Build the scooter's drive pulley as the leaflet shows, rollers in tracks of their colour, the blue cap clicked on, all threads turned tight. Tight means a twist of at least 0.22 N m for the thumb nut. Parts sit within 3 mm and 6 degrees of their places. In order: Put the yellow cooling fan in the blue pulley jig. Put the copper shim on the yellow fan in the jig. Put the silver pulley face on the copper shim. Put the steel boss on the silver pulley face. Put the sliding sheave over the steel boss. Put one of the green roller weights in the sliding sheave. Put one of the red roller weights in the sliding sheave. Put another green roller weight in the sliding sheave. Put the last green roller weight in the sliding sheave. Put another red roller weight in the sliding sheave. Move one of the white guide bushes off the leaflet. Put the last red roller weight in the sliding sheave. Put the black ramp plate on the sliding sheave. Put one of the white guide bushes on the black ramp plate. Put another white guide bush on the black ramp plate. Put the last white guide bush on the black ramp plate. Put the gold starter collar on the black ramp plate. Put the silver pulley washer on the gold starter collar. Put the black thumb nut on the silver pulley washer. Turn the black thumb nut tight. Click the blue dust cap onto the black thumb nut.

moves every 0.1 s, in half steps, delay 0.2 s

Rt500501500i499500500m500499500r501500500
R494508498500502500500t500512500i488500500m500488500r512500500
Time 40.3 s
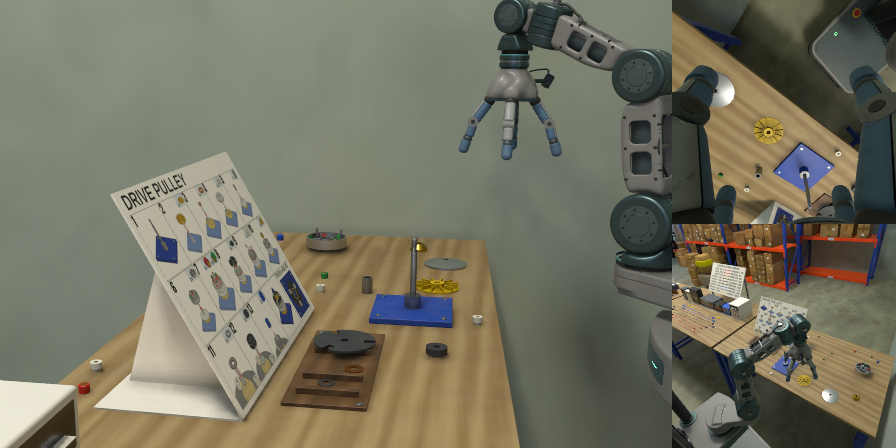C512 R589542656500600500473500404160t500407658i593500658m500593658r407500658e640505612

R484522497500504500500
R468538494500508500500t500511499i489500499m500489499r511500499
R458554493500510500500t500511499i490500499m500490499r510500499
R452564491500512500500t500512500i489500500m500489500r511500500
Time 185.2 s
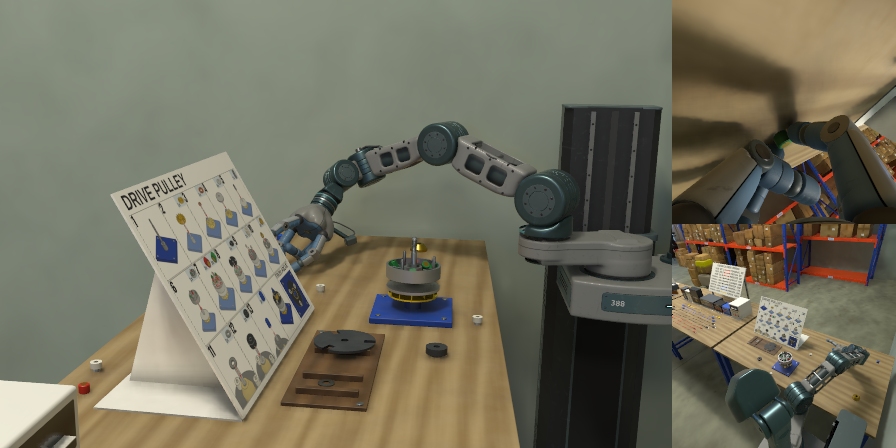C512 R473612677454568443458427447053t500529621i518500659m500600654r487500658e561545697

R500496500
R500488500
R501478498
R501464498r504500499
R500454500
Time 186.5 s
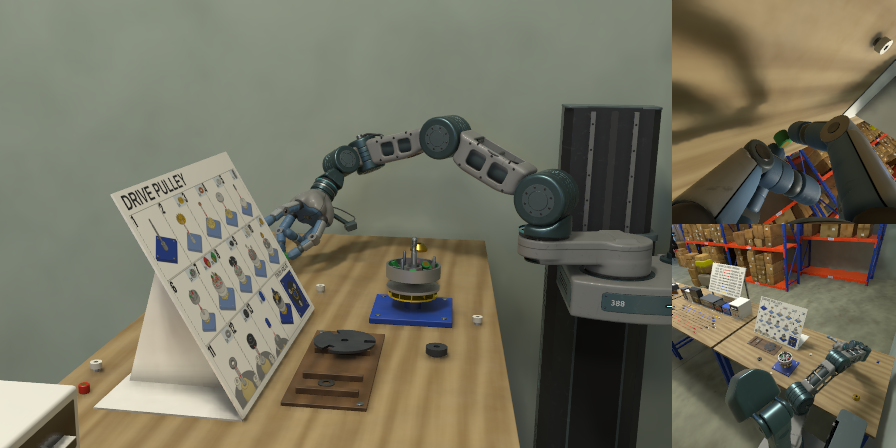C512 R474603677455568443454427450053t500529621i519500659m500600654r487500658e562541696

R544472453465550449500
R550470448463558444500
R553468445463558444500
R553470443463558443500
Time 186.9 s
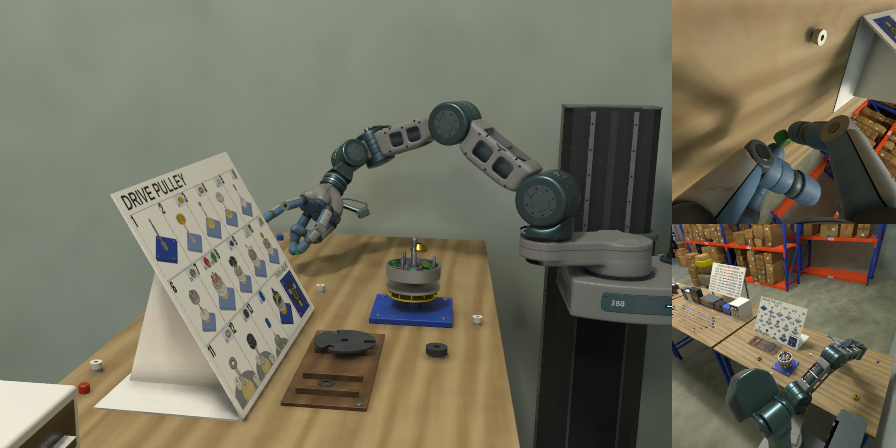C512 R482598668457569442420441488053t500529621i519500659m500600654r487500658e568530688

R551472445463560443500
R551470445463560443500
R553470443465560445500
R556472442465562445500
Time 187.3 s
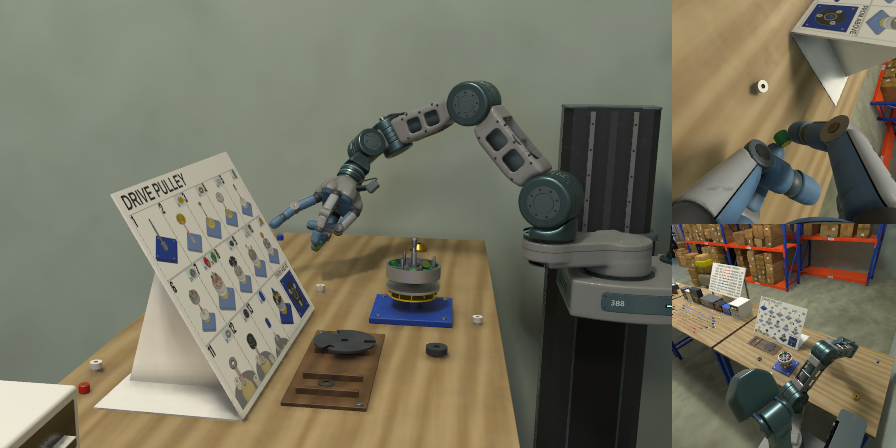C512 R493592656459570441410480538053t500529621i519500659m500600654r487500658e577519679

R556472440465562443500
R556472440465562443500
R556474440467562444500
R557474438467562446500
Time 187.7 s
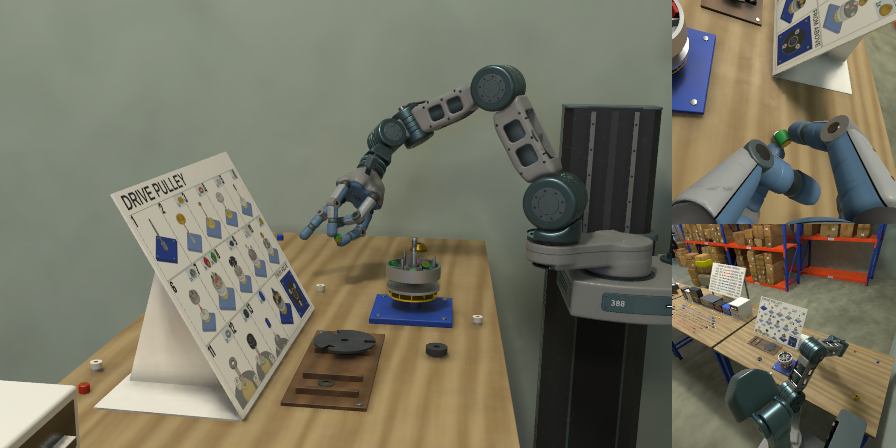C512 R505586643461571441438526574053t500529621i519500659m500600654r487500658e588511668

R559474437467564446500
R559478437467564444500
R559484437467562444500
R557494438467562444500
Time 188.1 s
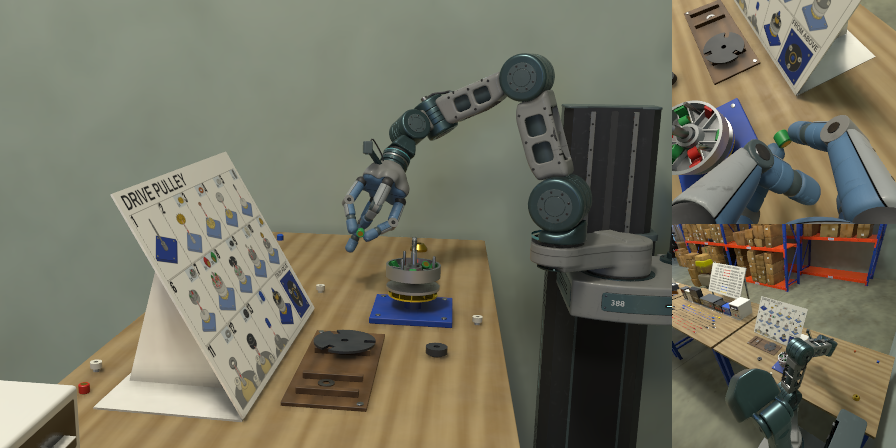C512 R517581630462572442492560579053t500529621i519500659m500600654r488500658e600506656

R553502443467558444500
R538512457475544452500
R522520477482530465500
R507516492489514480500
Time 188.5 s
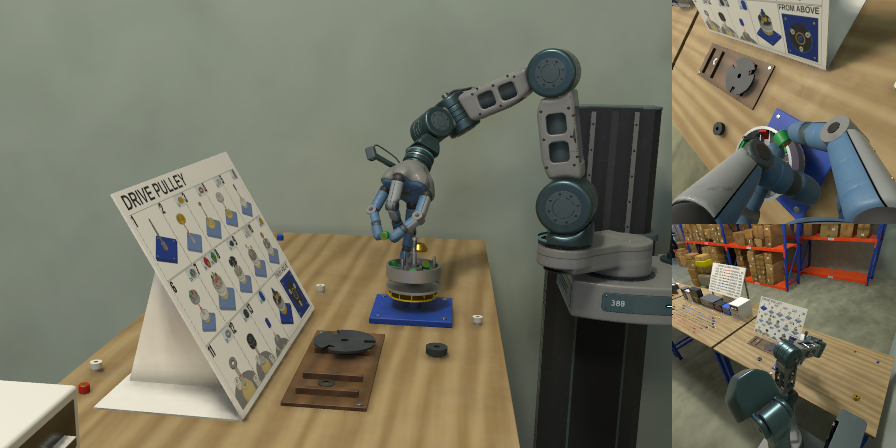C512 R528581618466573440546568557053t500529621i519500659m500600654r488500658e609505649

hold
R500500500
hold
hold
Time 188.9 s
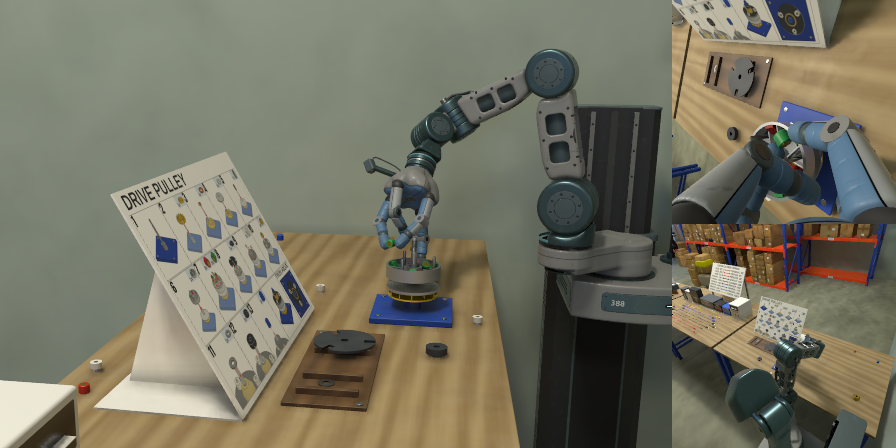C512 R529583617468573439555566550053t500529621i519500659m500600654r488500658e607505649

R500508494499502502500
R499516489497502503500
R501522490494502505500
R499520496
R501516498497502503500
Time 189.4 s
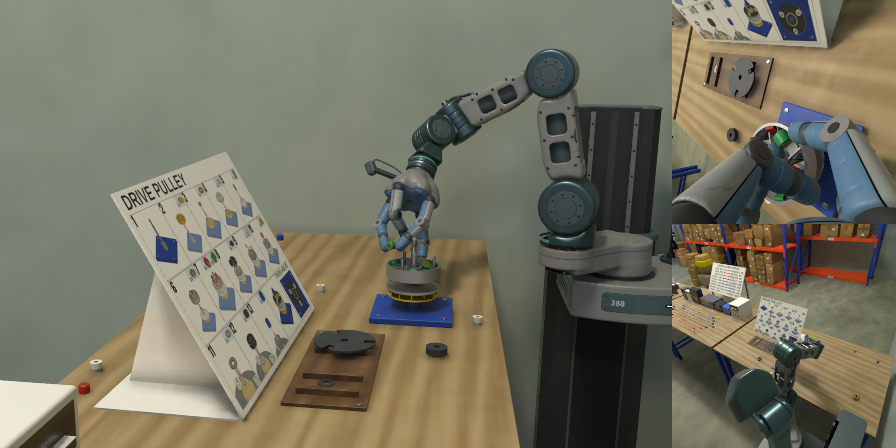C512 R528585616467571438555568549053t500529621i519500659m500600654r488500658e607505649

R501512498
R500508500500500500500
R499506502
hold
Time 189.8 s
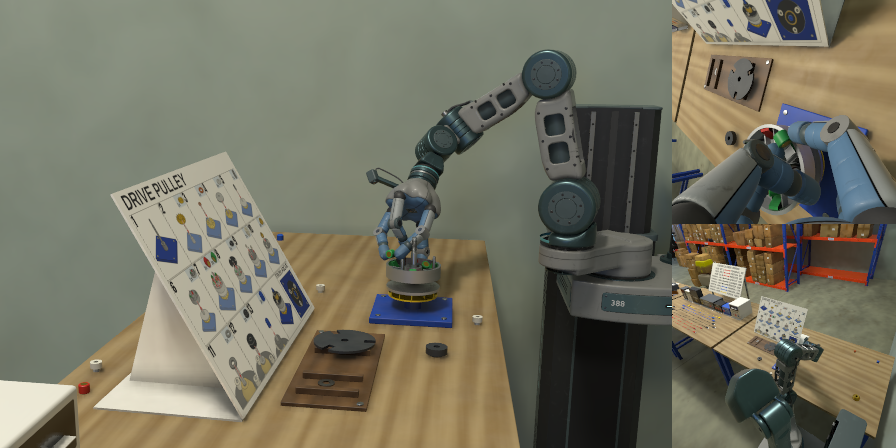C512 R528589615465569437554570547053t500529621i519500659m500600654r488500658e605505650

hold
hold
Ri504500500r496500500
hold
Ri504500500r496500500
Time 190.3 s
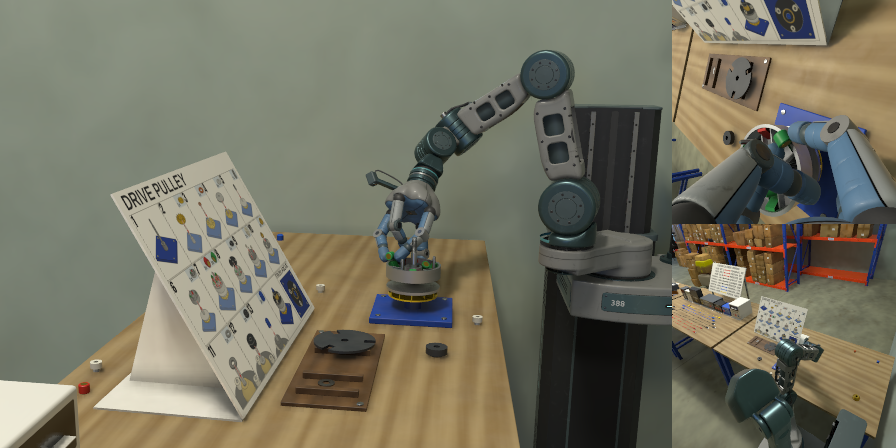C512 R528589615465570437554570547053t500529621i519500659m500600654r487500658e605506650

Ri501500499r496500500
Ri498500498r496500500
hold
Rr498500499
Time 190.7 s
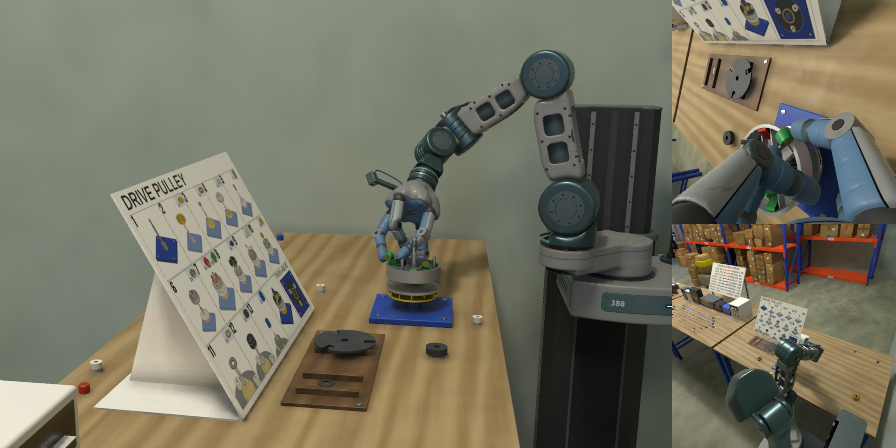C512 R528589615465570437554570547053t500529621i523500658m500600654r483500658e605506650

Ri499500500
hold
hold
R497498495
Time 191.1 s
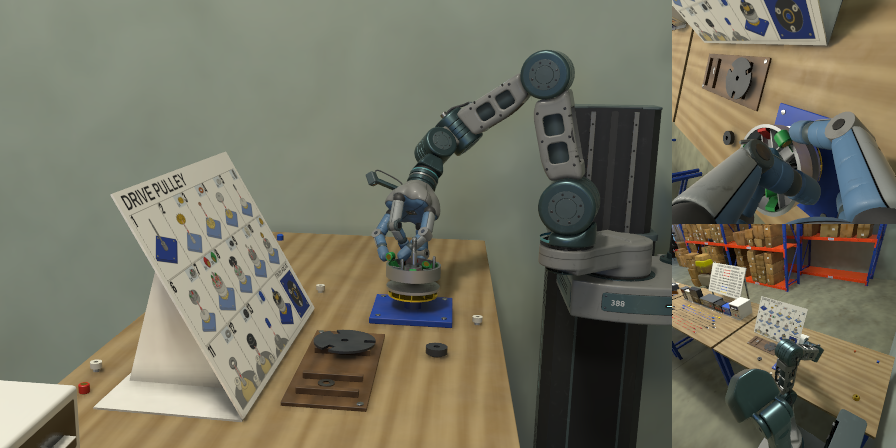C512 R528589615465570437554570547053t500529621i521500657m500600654r480500658e605506650

R495498490
hold
R499500497
hold
